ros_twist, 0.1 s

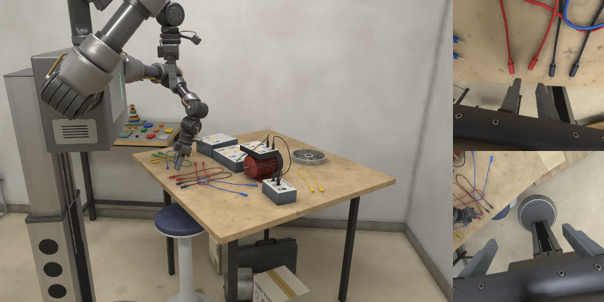R 312 54 524, 0 0 -100, 0 -100 0, 110. L 296 402 71, -35 -8 -93, 22 -97 0, 26. Base. Camera 367 -1183 709, 10 94 -34, 99 -10 0

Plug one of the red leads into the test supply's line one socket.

right_twist: {linear: {x: 0.000, y: 0.000, z: 0.000}, angular: {x: 0.00, y: 0.00, z: 0.00}}
right_gripper: {position: 0.110}
left_twist: {linear: {x: -0.005, y: 0.002, z: -0.005}, angular: {x: 0.00, y: 0.00, z: 0.00}}
left_gripper: {position: 0.026}
cmd_vel: {linear: {x: 0.000, y: 0.000}, angular: {z: 0.00}}
